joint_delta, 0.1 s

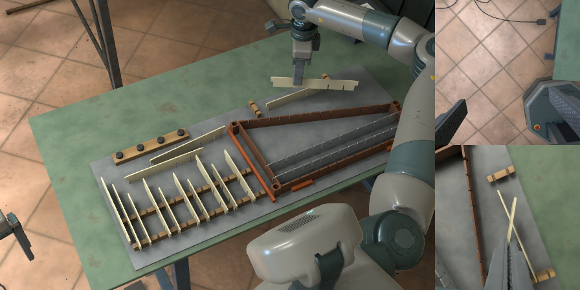R joints 117 62 -120 83 -78 87 -29, 611 -540 114, -1 -2 -100, 73 -68 0, 2. L joints 129 61 -109 112 -67 97 -130, 505 363 238, 0 0 -100, 0 -100 0, 128. Torso joints 630. Base. Camera -139 324 1257, 49 -38 -79, -61 -79 0

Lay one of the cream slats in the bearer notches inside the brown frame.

R522498481564511486684498 B500500500
